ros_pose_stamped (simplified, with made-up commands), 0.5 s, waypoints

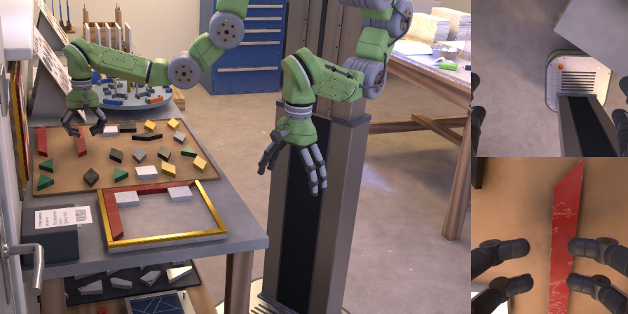R 378 -530 41, 0 1 -100, 89 -46 -1, 31, tips 18 -23 131, 18 23 131, -18 23 131, -18 -23 131. L 330 204 137, 0 0 -100, 0 -100 0, 126, tips 18 74 147, 18 -74 147, -18 -74 147, -18 74 147. Base. Camera 1304 841 682, -71 -59 -40, -65 76 5
right_pose: {position: {x: 0.3776, y: -0.5298, z: 0.0412}, orientation: {x: -0.856, y: -0.517, z: -0.001, w: 0.004}}
right_gripper: {position: 0.0307}
right_thumb: {thumb_x: 0.0184, thumb_y: -0.0235, thumb_z: 0.1308}
right_index: {index_x: 0.0184, index_y: 0.0232, index_z: 0.1305}
right_middle: {middle_x: -0.0184, middle_y: 0.0231, middle_z: 0.1306}
right_ring: {ring_x: -0.0184, ring_y: -0.0231, ring_z: 0.1305}
left_pose: {position: {x: 0.3299, y: 0.2042, z: 0.1374}, orientation: {x: 1.000, y: 0.000, z: -0.001, w: 0.000}}
left_gripper: {position: 0.1261}
left_thumb: {thumb_x: 0.0184, thumb_y: 0.0740, thumb_z: 0.1466}
left_index: {index_x: 0.0184, index_y: -0.0741, index_z: 0.1465}
left_middle: {middle_x: -0.0184, middle_y: -0.0741, middle_z: 0.1465}
left_ring: {ring_x: -0.0184, ring_y: 0.0741, ring_z: 0.1465}
base: {forward: 0.0000, left: 0.0000, turn_left: 0.000}

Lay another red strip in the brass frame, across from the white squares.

right_pose: {position: {x: 0.3753, y: -0.5649, z: 0.0291}, orientation: {x: -0.870, y: -0.494, z: 0.001, w: -0.001}}
right_gripper: {position: 0.0304}
right_index: {index_x: 0.0184, index_y: 0.0231, index_z: 0.1311}
right_middle: {middle_x: -0.0184, middle_y: 0.0239, middle_z: 0.1312}
right_ring: {ring_x: -0.0184, ring_y: -0.0238, ring_z: 0.1311}
left_pose: {position: {x: 0.3300, y: 0.2043, z: 0.1373}, orientation: {x: 1.000, y: 0.000, z: -0.001, w: 0.000}}
base: {forward: -0.0005, left: -0.0002, turn_left: 0.000}
